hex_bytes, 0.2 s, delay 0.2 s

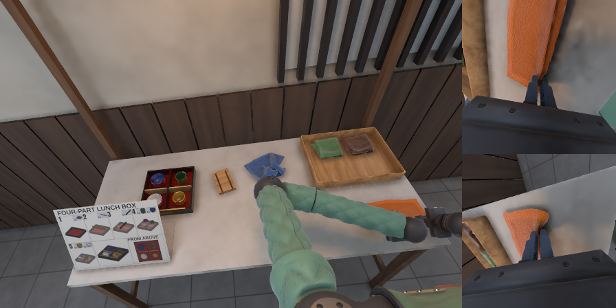R 700 1051 499, -4 85 53, 6 53 -85, 7. L 529 1050 491, -4 85 53, 5 53 -85, 7. Base. Camera 1878, -8 74 67, 99 10 0

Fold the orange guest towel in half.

7FF7F97FF7F97FA800C828027FA7FF7F8802800C7C800800800
